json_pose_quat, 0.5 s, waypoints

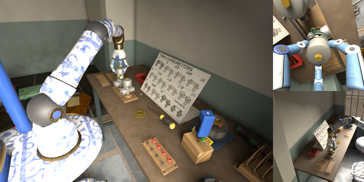R 502 392 999, 0 0 -100, -48 88 -1, 50, tips 0 -33 145, 28 16 146, -29 17 146. Base. Camera 118 -483 1410, 44 73 -52, 86 -50 2
{"arm": {"position": [0.502, 0.392, 0.999], "rotation": [0.002, -0.247, 0.969, -0.003], "gripper": 0.050, "thumb": [0.000, -0.033, 0.145], "index": [0.028, 0.016, 0.146], "middle": [-0.029, 0.017, 0.146]}, "base": [0.000, 0.000, 0.000]}

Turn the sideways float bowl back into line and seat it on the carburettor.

{"arm": {"position": [0.502, 0.392, 0.974], "rotation": [-0.002, -0.247, 0.969, -0.005], "gripper": 0.035, "thumb": [0.000, -0.006, 0.134], "index": [-0.006, -0.003, 0.127], "middle": [0.004, -0.004, 0.127]}}
